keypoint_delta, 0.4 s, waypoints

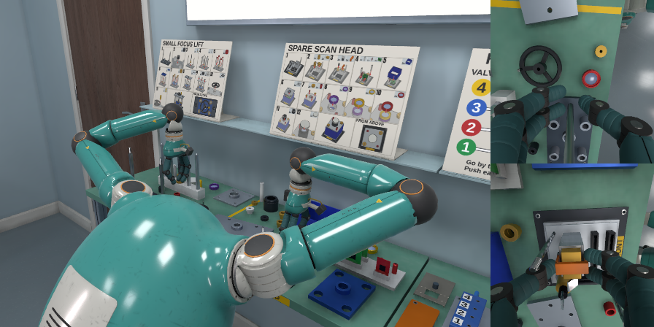R 145 554 921, -4 100 4, -64 1 -77, 30, tips 0 -25 145, 12 21 146, -12 22 146. L -240 495 1207, 1 100 -1, -65 0 -76, 14, tips 0 16 146, 12 -15 147, -12 -15 147. Base. Camera 651, 0 34 94, 100 0 0

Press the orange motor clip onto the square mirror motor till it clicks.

R501499499497501496503501503t500499500i500501500m500501500 L500500500504500503498500497t500500500i500500500m500500500 B500500500
